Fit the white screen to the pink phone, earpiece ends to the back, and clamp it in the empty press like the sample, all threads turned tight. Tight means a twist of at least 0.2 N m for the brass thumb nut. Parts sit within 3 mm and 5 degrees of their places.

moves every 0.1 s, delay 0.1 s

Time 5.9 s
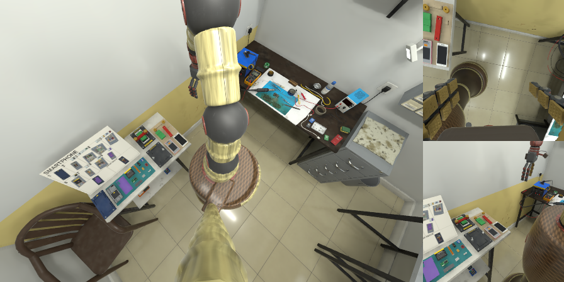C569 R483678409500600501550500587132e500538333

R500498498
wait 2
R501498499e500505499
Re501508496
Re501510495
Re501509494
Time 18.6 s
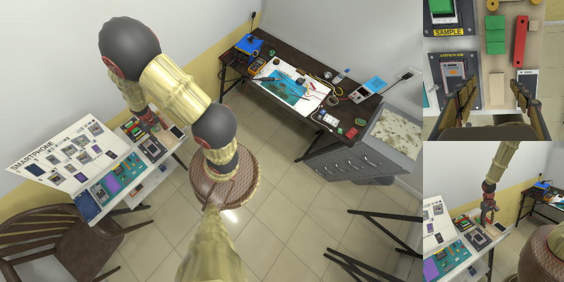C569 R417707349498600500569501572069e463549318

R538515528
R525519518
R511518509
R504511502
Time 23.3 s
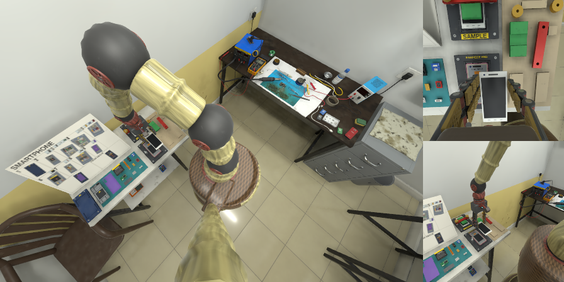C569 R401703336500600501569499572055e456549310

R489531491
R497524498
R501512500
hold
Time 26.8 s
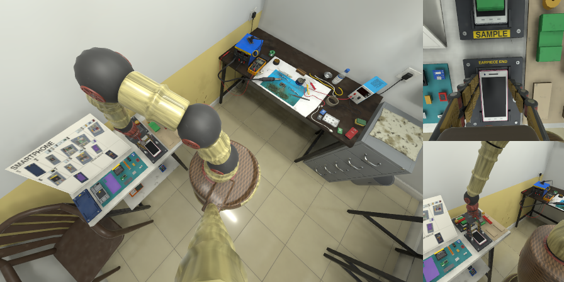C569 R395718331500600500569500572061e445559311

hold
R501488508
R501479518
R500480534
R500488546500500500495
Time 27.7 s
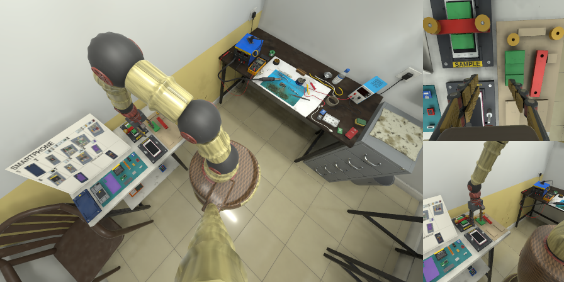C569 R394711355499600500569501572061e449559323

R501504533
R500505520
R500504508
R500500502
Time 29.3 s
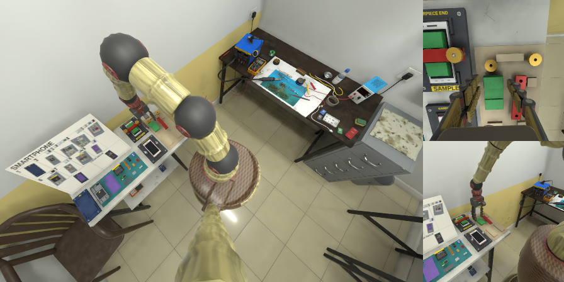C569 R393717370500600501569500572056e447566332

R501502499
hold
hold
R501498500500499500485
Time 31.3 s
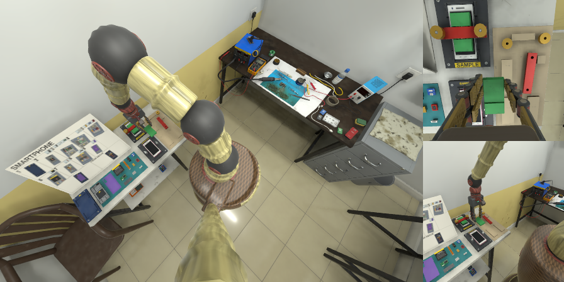C569 R394704349499600501569500572043e453553316

R504511453
R504519462
R503522477
R502519491
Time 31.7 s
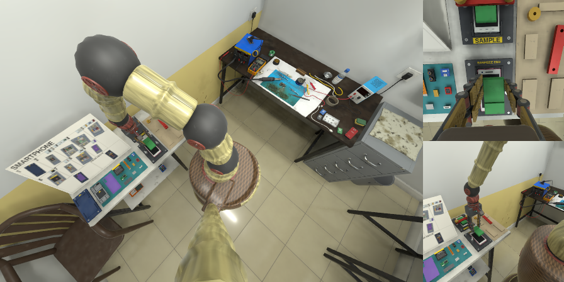C569 R395708333500600501569500572043e450553310

R501509499
hold
R502498500
hold
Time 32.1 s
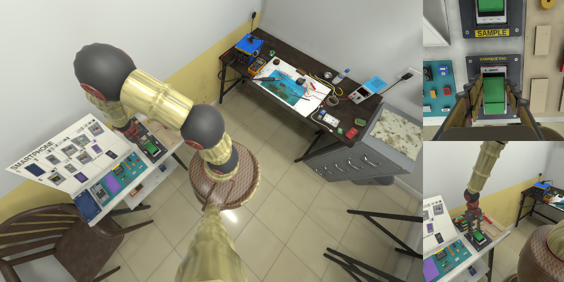C569 R395714330499600500569501572043e448556310

R501499500501500500500
hold
hold
hold
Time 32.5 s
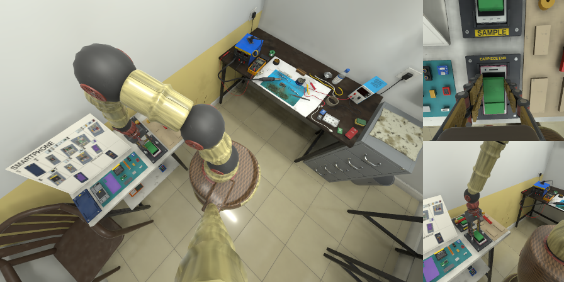C569 R395714330499600501569500572043e448556310

hold
R502498501
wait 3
R501501501
R501504501
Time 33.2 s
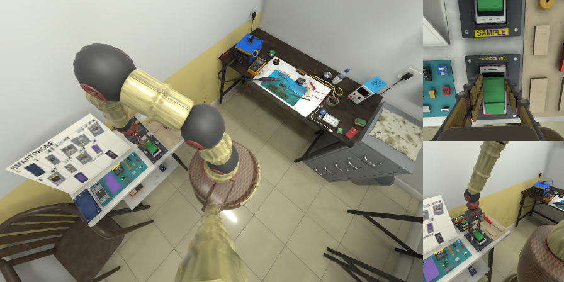C569 R395714330499600501569500572043e448556310

R501505501
R501504500499500500510
R502501500499500500507
R502499500
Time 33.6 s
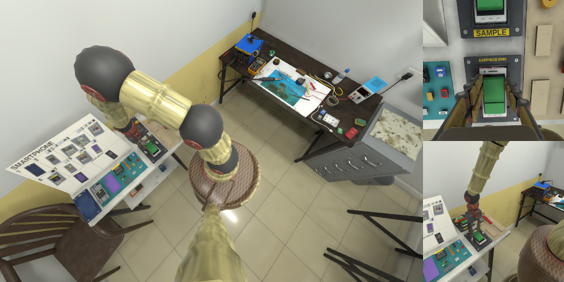C569 R395716330500600500569500572043e447558311

hold
hold
hold
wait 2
R502484504500505501540
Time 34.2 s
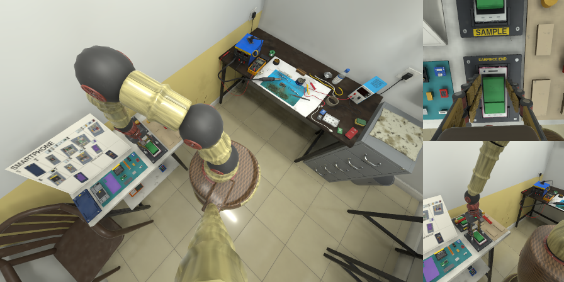C569 R395717330500600500569500572050e446558311

R505472510500512501540
R512476528501528500540
R519491544500543500540
R519499552500552500540
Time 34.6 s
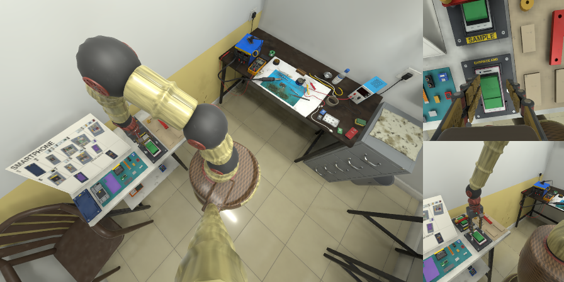C569 R398709336499600501582501557056e452553312

R518499552500555500540
R519498549500555499540
R520500548501555499540
R519507545501551500538
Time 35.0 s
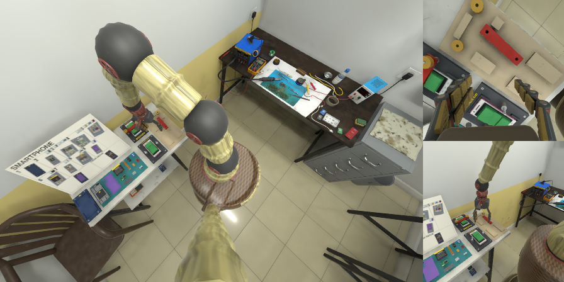C569 R405709357499600499598501482090e456554323

R517514540501544500500
R510520524501528499500
R504520509501513499500
R501512500
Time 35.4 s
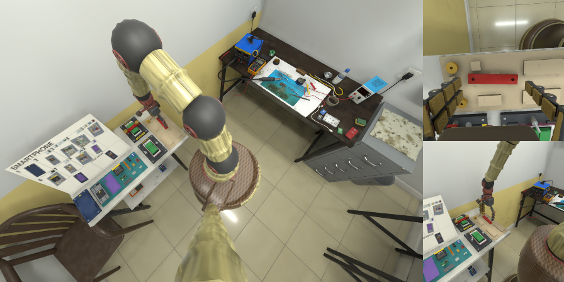C569 R411715373499600499569500428125e457560333

R501503498
hold
hold
hold
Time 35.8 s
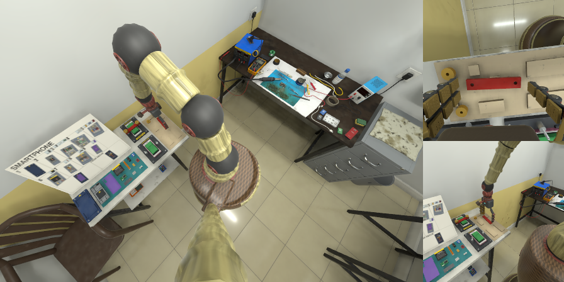C569 R412718373500600500567500425128e456562334

hold
hold
R500498499
R500498498
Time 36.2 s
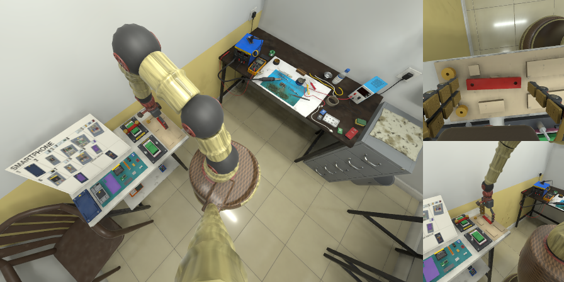C569 R412718373500600500567500425128e456562334

hold
hold
hold
R501506500500500501500
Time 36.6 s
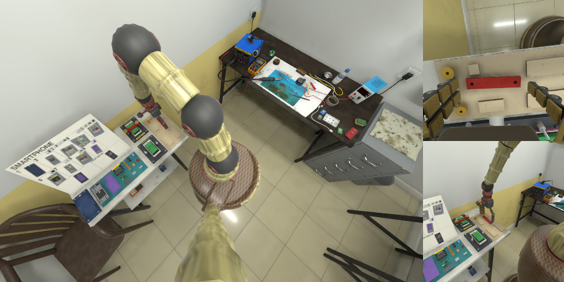C569 R411718373500600500567500425128e456562334

R501512500
R502512499
R501507500
hold
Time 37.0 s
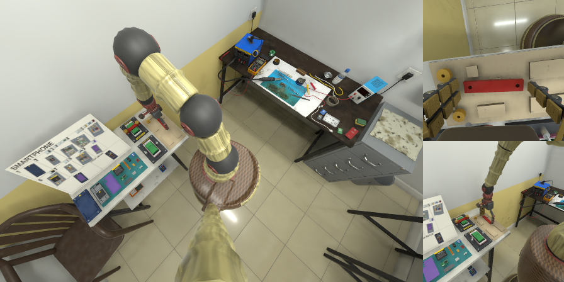C569 R412722373499600500567501425128e454564335

R501499499
R501498499500500500485
hold
hold
hold
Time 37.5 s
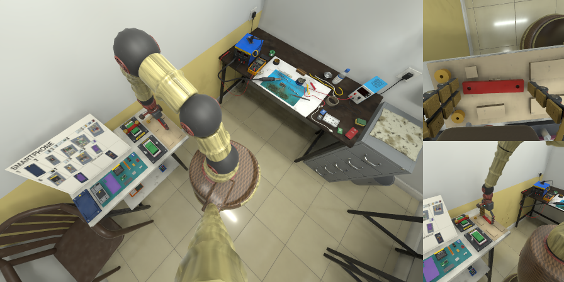C569 R412723373499600500567501425128e454565336

hold
hold
hold
R501498499500500500496
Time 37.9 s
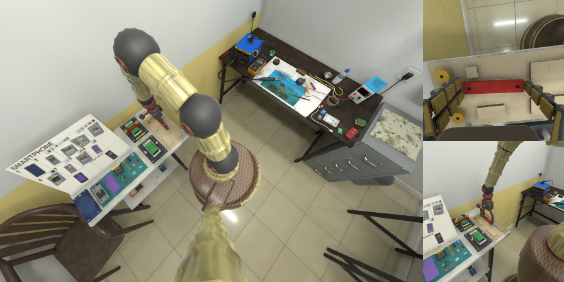C569 R412723373499600500567501425115e454565336

hold
hold
R500499500
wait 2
R500484497500495500500
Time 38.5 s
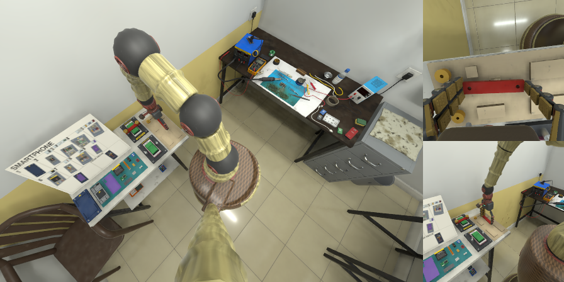C569 R411723373499600500567501425115e454565336

R499469492500488500500
R495463477500474501500
R493468460500460500500
R490480451500451500500
